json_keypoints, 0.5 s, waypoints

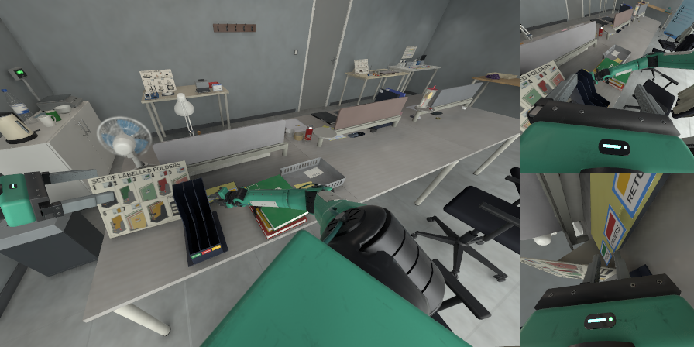R 745 -364 69, 85 29 -44, -42 -15 -90, 26. L 576 -22 520, 4 -93 -36, -100 -5 2, 110. Base. Camera 114 -63 791, 52 -56 -64, -73 -68 0
{"right": {"points": [643.6, -399.3, 122.2, 755.0, -361.0, 89.5, 735.7, -367.9, 48.2]}, "left": {"points": [570.4, 89.8, 563.6, 510.9, -25.5, 521.5, 640.7, -18.4, 519.3]}, "base": [0.0, 0.0, 0.000]}

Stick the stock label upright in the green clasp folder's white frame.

{"right": {"points": [644.0, -400.1, 122.7, 749.3, -362.6, 77.9, 740.9, -365.6, 60.0]}, "left": {"points": [570.4, 89.4, 563.5, 510.9, -26.0, 521.4, 640.7, -18.9, 519.3]}, "base": [-0.5, 0.1, 0.000]}
